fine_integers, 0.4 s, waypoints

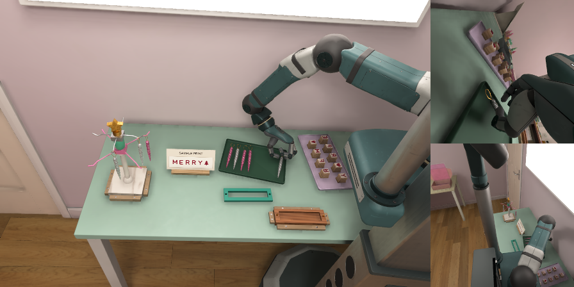R 280 309 19, -46 -10 -88, -19 -96 21, 6, tips 18 32 107, 18 62 108, 6 43 74. Base. Camera -490 537 872, 69 2 -72, 9 -99 6
28041,30864,1901,28814,-3513,-6852,616,1771,3163,10653,1837,6220,10790,609,4339,7410,0,0,0

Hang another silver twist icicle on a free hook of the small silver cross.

28008,30847,721,28822,-3488,-6821,676,1772,3182,10670,1838,6142,10788,657,4353,7404,-15,0,3
